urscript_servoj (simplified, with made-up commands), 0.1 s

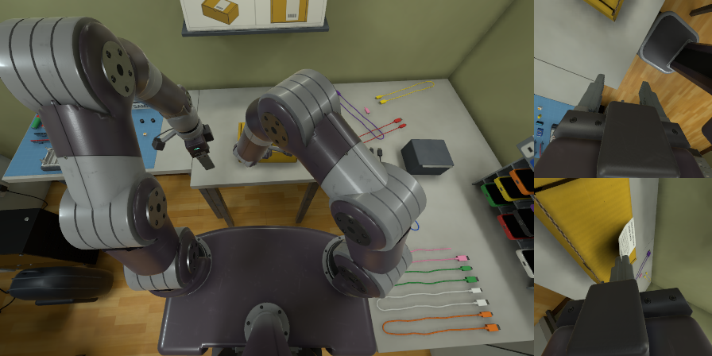R joints -42 24 34 101 82 -43 -131, 480 -10 919, 72 -26 -65, 67 0 74, 0. L joints 3 14 15 119 9 32 -82, 380 188 946, 0 -9 -100, -94 -33 3, 64. Torso joints 681. Base. Head 0 63. Camera 5 1 1537, 45 0 -89, 0 -100 0
right: servoj([-0.7368, 0.4251, 0.5891, 1.7542, 1.4252, -0.7468, -2.2906])
right: rq_move(254)
left: servoj([0.0565, 0.2445, 0.2614, 2.0773, 0.1605, 0.5664, -1.4260])
left: rq_move(82)
set_torso([0.681])
set_base([0.000, 0.000, 0.0000])
set_head([0.0017, 1.1002])

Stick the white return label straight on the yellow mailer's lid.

right: servoj([-0.7404, 0.4518, 0.5999, 1.7469, 1.4218, -0.7331, -2.2733])
right: rq_move(255)
set_head([0.0036, 1.0983])
